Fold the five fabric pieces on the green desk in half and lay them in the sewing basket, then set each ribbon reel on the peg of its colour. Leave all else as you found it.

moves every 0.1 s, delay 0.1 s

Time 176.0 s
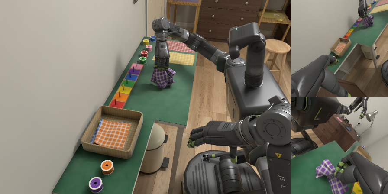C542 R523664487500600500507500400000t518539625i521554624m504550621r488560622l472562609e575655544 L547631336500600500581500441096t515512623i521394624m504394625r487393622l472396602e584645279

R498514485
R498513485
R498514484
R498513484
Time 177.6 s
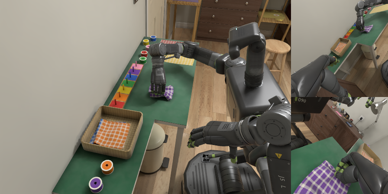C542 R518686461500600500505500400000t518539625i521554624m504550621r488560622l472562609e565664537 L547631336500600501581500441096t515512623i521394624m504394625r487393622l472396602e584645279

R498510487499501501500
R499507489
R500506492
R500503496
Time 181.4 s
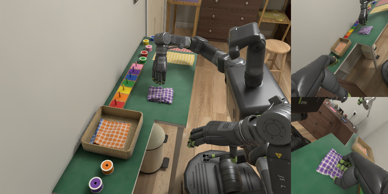C542 R521680483500600500490500401028t515525624i521568626m504568625r488568622l472571609e580660546 L547631336500600500581500441096t515512623i521394624m504394625r487393622l472396602e584645279

hold
R500501498
R499504496500501500500
R499507493500502500500
R498509491500502500500
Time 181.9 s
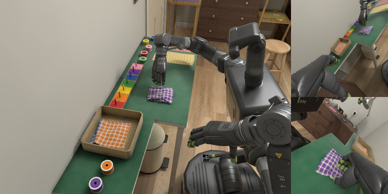C542 R521682481500600500488500401028t515525624i521568626m504568625r488568622l472571609e580661545 L547631336500600500581500441096t515512623i521394624m504394625r487393622l472396602e584645279

R498511490500502500500
R498513491500502500500
R499514494
R500514497e503501501
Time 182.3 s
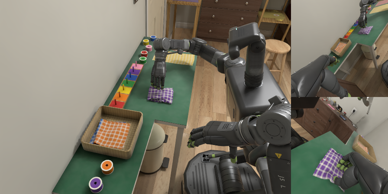C542 R520687478500600500486500401028t515525624i521568626m504568625r488568622l472571609e579663545 L547631336500600500581500441096t515512623i521394624m504394625r487393622l472396602e584645279

R501511499
R501508500
R501508500
R501507500
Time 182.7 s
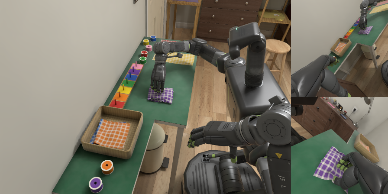C542 R520692477500600500486500401028t515525624i521568626m504568625r488568622l472571609e580663545 L547631336500600500581500441096t515512623i521394624m504394625r487393622l472396602e584645279

R501505501
R501504500
hold
hold
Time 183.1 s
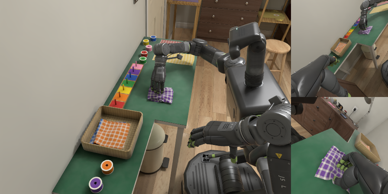C542 R520693477500600500486500401028t515525624i521568625m504568625r488568622l472571609e580663545 L547631336500600501581500441096t515512623i521394624m504394625r487393622l472396602e584645279

R501502501
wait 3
Rt501513500i500491500m500489500r500494500l500494500
Rt502518499i500490500m500488499
Ri500489499m500487497
Ri500486497m501490497
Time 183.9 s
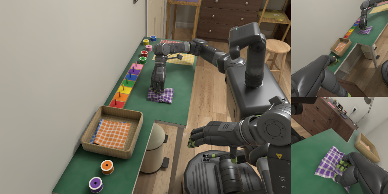C542 R520693477500600499486499401007t516538624i521563626m504558625r488563622l472566609e580663545 L547631335500600501581500441096t515512623i521394624m504394625r487393622l472396602e585645279

hold
Rm500497499
hold
hold
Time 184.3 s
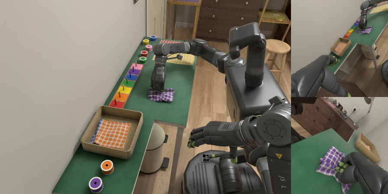C542 R520693477500600500486500401000t517541624i522555625m504551623r488562622l472565609e580664545 L547631336500600501581500441096t515512623i521394624m504394625r487393622l472396602e584645279

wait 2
R501499501
R501496501
R501492501i499495498
R501488501
R501485500
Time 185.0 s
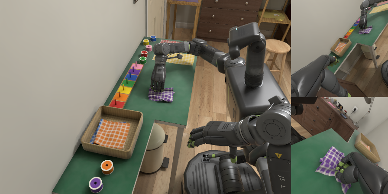C542 R520691477500600500486500401000t516541624i521554625m504551622r488562622l472565609e580663545 L547631336500600500581500441096t515512623i521394624m504394625r487393622l472396602e584645279

R501482500
R501480500
R501479500
R501477500
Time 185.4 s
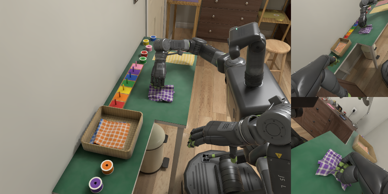C542 R520685477500600500486500401000t516540624i521554625m504551622r488562622l472565609e578661545 L547631336500600500581500441096t515512623i521394624m504394625r487393622l472396602e584645279

R501478500
R501485500
R501494500
hold
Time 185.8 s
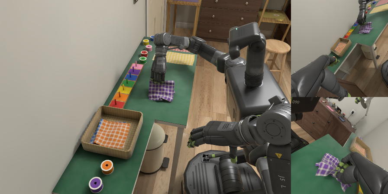C542 R520678477500600500486500401000t516540624i521554625m504551622r488562622l472565609e576659544 L547631336500600501581500441096t515512623i521394624m504394625r487393622l472396602e584645279

hold
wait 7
R500493497
R499487493500501500500
R499479488
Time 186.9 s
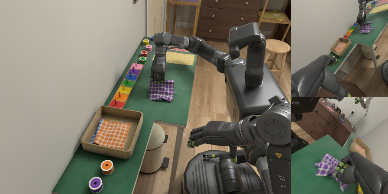C542 R519676476500600500486500401000t516540624i521554625m504551622r488562622l472565609e575659543 L547631336500600500581500441096t515512623i521394624m504394625r487393622l472396602e584645279

R499475484500501500500
R498470481500502500500e481486490
R497467480e480483489
R498466480500502500500
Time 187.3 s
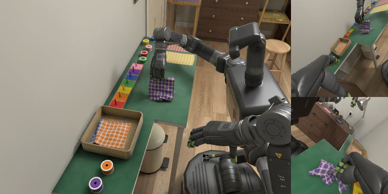C542 R518665469500600500483500401000t516540624i521554624m504551622r488562622l472565609e567654539 L547631336500600500581500441096t515512623i521394624m504394625r487393622l472396602e584645279

R498466480500502501500
R498466480499502501500
R498465480500502500500
R498465481500503500500
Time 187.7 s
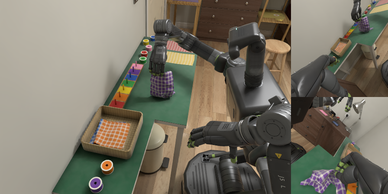C542 R517653462500600500481500402000t516540624i521554624m504551622r488562622l472565609e561649535 L547631336500600500581500441096t515512623i521394624m504394625r487393622l472396602e584645279

R498465481500503500500
R499465482499503500500
R499465482500503500500
R499464483500504501500e490472482
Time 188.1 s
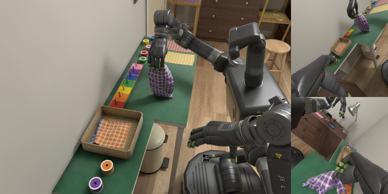C542 R516638453501600500477500403000t516540624i521554624m504551622r488562622l472565609e553638526 L547631336500600500581500441096t515512623i521394624m504394625r487393622l472396602e584645279

R499465483500504501500
R499466484
R499471486500502500500
R499475489500502500500
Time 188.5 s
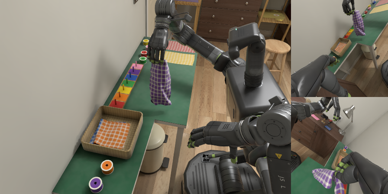C542 R515626447500600500473500404000t516540624i521554624m504551622r488562622l472565609e550631520 L547631336500600501581500441096t515512623i521394624m504394625r487393622l472396602e584645279

R500482492500502500500
R501489496
hold
hold
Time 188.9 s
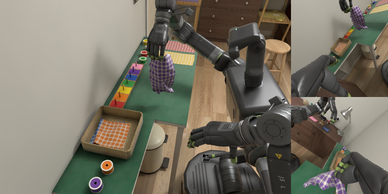C542 R515620444500600500471500404000t516540624i521554624m504551622r488562622l472565609e549625515 L547631336500600501581500441096t515512623i521394624m504394625r487393622l472396602e584645279

hold
hold
hold
hold
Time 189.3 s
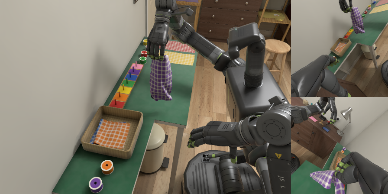C542 R515620444500600500471500404000t516540624i521554624m504551622r488562622l472565609e549625515 L547631336500600501581500441096t515512623i521394624m504394625r487393622l472396602e584645279

hold
hold
hold
hold
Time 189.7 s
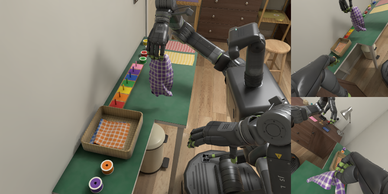C542 R515620444500600500471500404000t516540624i521554624m504551622r488562622l472565609e549625515 L547631336500600501581500441096t515512623i521394624m504394625r487393622l472396602e584645279

hold
hold
hold
hold
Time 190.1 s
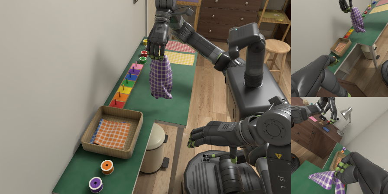C542 R515620444500600500471500404000t516540624i521554624m504551622r488562622l472565609e549625515 L547631336500600501581500441096t515512623i521394624m504394625r487393622l472396602e584645279

hold
hold
hold
hold
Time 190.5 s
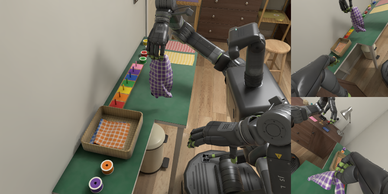C542 R515620444500600500471500404000t516540624i521554624m504551622r488562622l472565609e549625515 L547631336500600501581500441096t515512623i521394624m504394625r487393622l472396602e584645279

hold
hold
hold
hold
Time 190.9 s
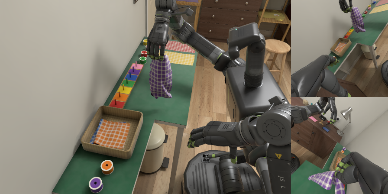C542 R515620444500600500471500404000t516540624i521554624m504551622r488562622l472565609e549625515 L547631336500600501581500441096t515512623i521394624m504394625r487393622l472396602e584645279

hold
hold
hold
hold
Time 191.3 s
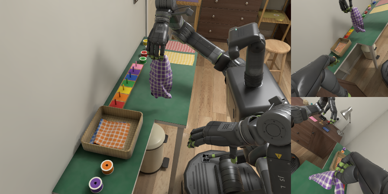C542 R515620444500600500471500404000t516540624i521554624m504551622r488562622l472565609e549625515 L547631336500600501581500441096t515512623i521394624m504394625r487393622l472396602e584645279

hold
hold
hold
hold
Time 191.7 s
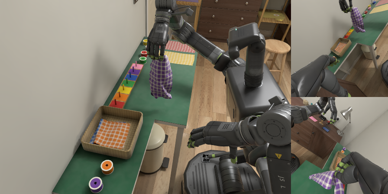C542 R515620444500600500471500404000t516540624i521554624m504551622r488562622l472565609e549625515 L547631336500600501581500441096t515512623i521394624m504394625r487393622l472396602e584645279

hold
hold
hold
hold
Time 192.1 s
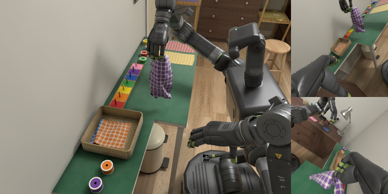C542 R515620444500600500471500404000t516540624i521554624m504551622r488562622l472565609e549625515 L547631336500600501581500441096t515512623i521394624m504394625r487393622l472396602e584645279

hold
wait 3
R503499507
R504500515
R506500523
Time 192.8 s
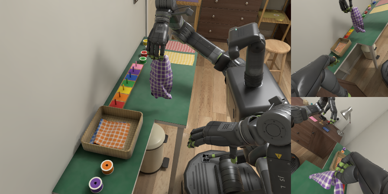C542 R515620445500600500471500404000t516540624i521554624m504551622r488562622l472565609e550626517 L547631335500600501581500441096t515512623i521394624m504394625r487393622l472396602e584645279

R507500528
R508500533e514505519
R509500536
R510500538
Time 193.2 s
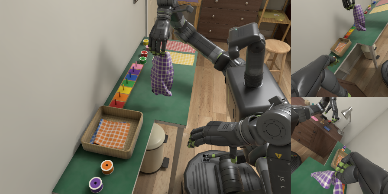C542 R517621457500600500471500404000t516540624i521554624m504551622r488562622l472565609e555628524 L547631336500600501581500441096t515512623i521394624m504394625r487393622l472396602e584645279

R509501537
R508501537
R509500537
R510500538
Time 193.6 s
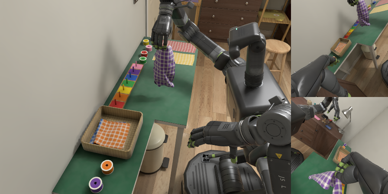C542 R520621471500600500471500404000t516540624i521554624m504551622r488562622l472565609e561632531 L547631336500600501581500441096t515512623i521394624m504394625r487393622l472396602e584645279

R509500538e519504516
R509500538e523500518
R509500537e524499514
R509500536e519501512
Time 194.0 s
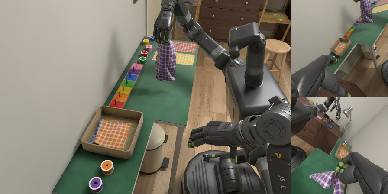C542 R524622486500600500471500404000t516540624i521553624m504551622r488562622l472565609e569632537 L547631336500600501581500441096t515512623i521394624m504394625r487393622l472396602e584645279

R509501537e518504511
R509500537e519501510
R509500537e518500509
R509500537e518499508
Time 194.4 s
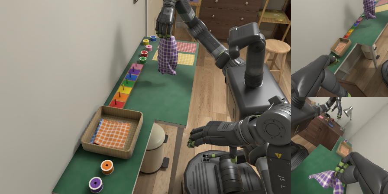C542 R527622501500600500471500404000t516540624i521553624m504551622r488562622l472565609e576633542 L547631336500600500581500441096t515512623i521394624m504394625r487393622l472396602e584645279

R509502536e520498508
R509509532e520502509
R507517526e518509509
R504524516
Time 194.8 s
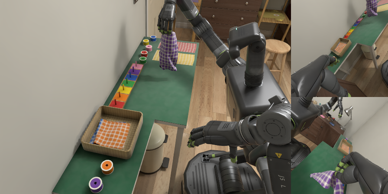C542 R530625514500600500471500404000t516540624i521553624m504551622r488562622l472565609e584634545 L547631336500600501581500441096t515512623i521394624m504394625r487393622l472396602e585645279

R502526506
R501524499
R501518498
R501509498
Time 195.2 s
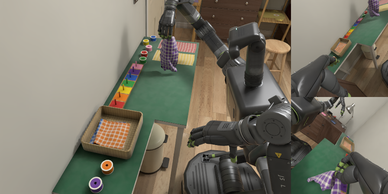C542 R530635517500600500471500404000t516540624i521553624m504551622r488562622l472565609e588640548 L547631336500600500581500441096t515512623i521394624m504394625r487393622l472396602e584645279

hold
R500499499
hold
hold
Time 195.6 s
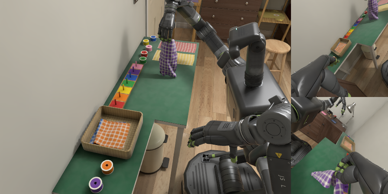C542 R530636517500600500471500404000t516540624i521553624m504551622r488562622l472565609e589640548 L547631336500600500581500441096t515512623i521394624m504394625r487393622l472396602e584645279

R501499500
hold
R501499499
hold
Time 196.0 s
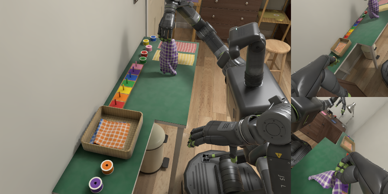C542 R530636517500600500471500404000t516540624i521553624m504551622r488562622l472565609e589640548 L547631336500600500581500441096t515512623i521394624m504394625r487393622l472396602e584645279

hold
hold
hold
hold
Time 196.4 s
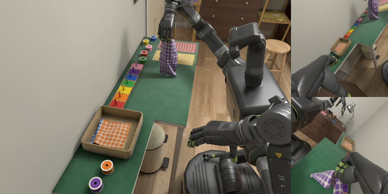C542 R530636516500600500471500404000t516540624i521553624m504551622r488562622l472565609e589640548 L547631336500600500581500441096t515512623i521394624m504394625r487393622l472396602e584645279

hold
R501502496
R500505493
R499509488
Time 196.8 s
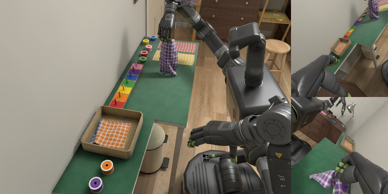C542 R530637515500600500471500404000t516540624i521553624m504551622r488562622l472565609e589641548 L547631336500600500581500441096t515512623i521394624m504394625r487393622l472396602e584645279

R498511486
R497514482
R497515481
R497516480
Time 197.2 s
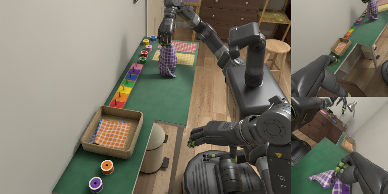C542 R529642510500600500471500404000t516540624i521553624m504551622r488562622l472565609e589642549 L547631336500600500581500441096t515512623i521394624m504394625r487393622l472396602e584645279

R497516480
R497516480499499500500
R497516480
R497515480e499501500
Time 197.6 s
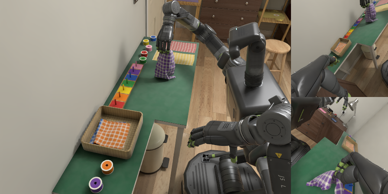C542 R527648503500600500472500404000t516540624i521553624m504551622r488562622l472565609e589644549 L547631336500600500581500441096t515512623i521394624m504394625r487393622l472396602e584645279

R497515480
R497515480
R497516480
R497515480
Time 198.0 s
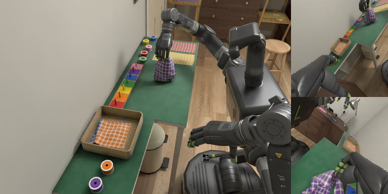C542 R526655495500600500472500404000t516540624i521553624m504551622r488562622l472565609e589645549 L547631336500600500581500441096t515512623i521394624m504394625r487393622l472396602e584645279

R497514479
R497514479
R496514479
R497514479
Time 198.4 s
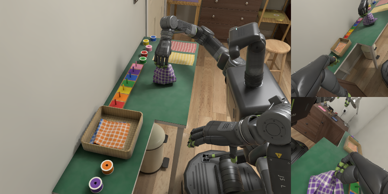C542 R524662485500600500472500404000t516540624i521553624m504551622r488562622l472565609e585647548 L547631336500600500581500441096t515512623i521394624m504394625r487393622l472396602e584645279

R496514479
R497515479e492499497
R497514479e492499497
R497514479
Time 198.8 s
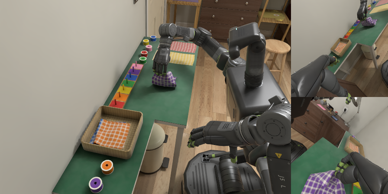C542 R522668477501600500472500404000t516540624i521553624m504551622r488562622l472565609e581647546 L547631336500600500581500441096t515512623i521394624m504394625r487393622l472396602e584645279

R497514479
R497514480
R496514479
R496514479501500500500
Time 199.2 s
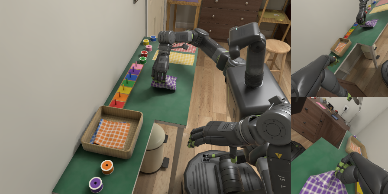C542 R521673470501600500472500404000t516540624i521553624m504551622r488562622l472565609e578648545 L547631336500600500581500441096t515512623i521394624m504394625r487393622l472396602e584645279

R497514479502500500500
R497514479503500500500
R497514478504500499500
R497513478504500499500
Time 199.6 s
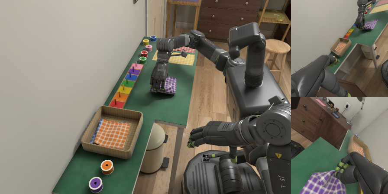C542 R519680460501600503472503404000t516540624i521553624m504551622r488562622l472565609e569649540 L547631336500600500581500441096t515512623i521394624m504394625r487393622l472396602e584645279

R496513478504500499500
R496514478504500500500e480498486
R497514478503500500500e481497486
R497512480503500499500
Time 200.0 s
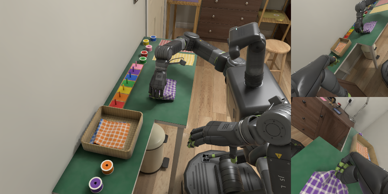C542 R518685452503600508472508404000t516540624i521553624m504551622r488562622l472565609e563649536 L547631336500600500581500441096t515512623i521394624m504394625r487393622l472396602e584645279

R497511483503500499500
R497508486503500500500
R499507490502500500500
R500503495
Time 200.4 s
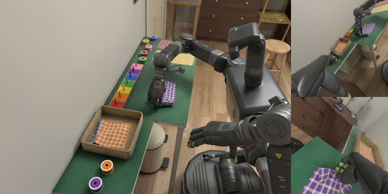C542 R516690445504599513472513405000t516540624i521553624m504551622r488562622l472565609e555648530 L547631336500600501581500441096t515512623i521394624m504394625r487393622l472396602e584645279

hold
R501499500
hold
hold
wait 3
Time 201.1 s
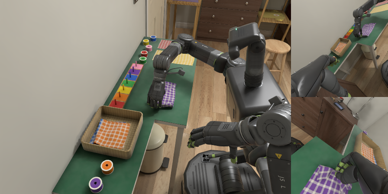C542 R516691444504599513472514405000t516540624i521553624m504551622r488562622l472565609e554648529 L547631336500600501581500441096t515512623i521394624m504394625r487393622l472396602e584645279

R501499500499500500500t499491500i500509501m500511503l500499500
R501500500498500501500t498483500i500517501m500517503r500505500l500505500
R501501499497500501500t499482500i500518501m500516502r500507500l500506500
R500501499496500501500t500491500i500508500
R500500498496500501500t500499500i500501500
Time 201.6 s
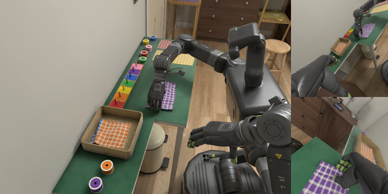C542 R516691443503599511472512405026t515526624i521568625m504566625r488567622l472569609e555649530 L547631336500600501581500441096t515512623i521394624m504394625r487393622l472396602e584645279

R500500498497500501500i500498500
R501501498497500501500
R500501498497500501500
R500500496
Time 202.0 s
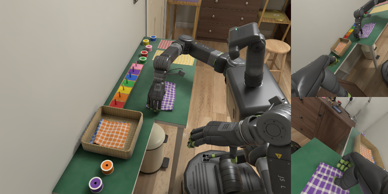C542 R516692442502600506472506404029t515524624i521569625m504569625r488569622l472571609e556651531 L547631336500600501581500441096t515512623i521394624m504394625r487393622l472396602e584645279

R499499492498500501500
R498498486497500501500
R497497483497500501500
R497493482497500501500
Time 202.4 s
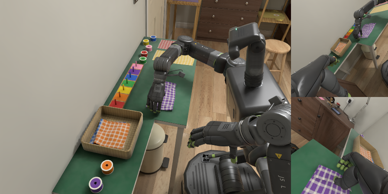C542 R515692437501600503472503404029t515525624i521569625m504569625r488569622l472571609e553652528 L547631336500600501581500441096t515512623i521394624m504394625r487393622l472396602e584645279

R498488482
R499481487498499501500
R500477494e495487493
R501476504500499500500
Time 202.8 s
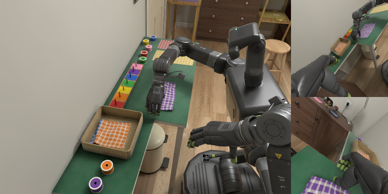C542 R513687431500600500473500404029t515525624i521569625m504569625r488569622l472571609e550649525 L547631335500600501581500441096t515512623i521394624m504394625r487393622l472396602e584645279

R503479512500499500500
R504487519
R505494524
R505498526
